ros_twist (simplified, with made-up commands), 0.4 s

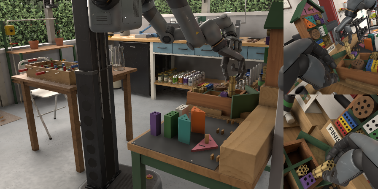R 616 -80 169, 2 -1 -100, 96 27 1, 22, tips 16 27 124, 25 66 125, 6 66 125, -13 41 62. L 570 204 210, -7 -53 -85, -52 74 -42, 10, tips 17 -34 123, 25 -60 124, 6 -60 125, -14 -60 121. Base. Camera 702 -1224 441, -38 88 -29, 92 39 -3

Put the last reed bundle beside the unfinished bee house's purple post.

right_twist: {linear: {x: 0.001, y: 0.000, z: -0.023}, angular: {x: 0.00, y: 0.00, z: 0.00}}
right_gripper: {position: 0.007}
right_thumb: {thumb_x: 0.000, thumb_y: 0.000, thumb_z: 0.000}
right_index: {index_x: 0.000, index_y: 0.000, index_z: 0.000}
right_middle: {middle_x: 0.000, middle_y: 0.000, middle_z: 0.000}
right_ring: {ring_x: 0.000, ring_y: 0.000, ring_z: 0.000}
left_twist: {linear: {x: 0.000, y: -0.001, z: 0.000}, angular: {x: 0.00, y: 0.00, z: 0.00}}
left_gripper: {position: 0.010}
left_thumb: {thumb_x: 0.000, thumb_y: 0.000, thumb_z: 0.000}
left_index: {index_x: 0.000, index_y: 0.000, index_z: 0.000}
left_middle: {middle_x: 0.000, middle_y: 0.000, middle_z: 0.000}
left_ring: {ring_x: 0.000, ring_y: 0.000, ring_z: 0.000}
cmd_vel: {linear: {x: 0.000, y: 0.000}, angular: {z: 0.000}}
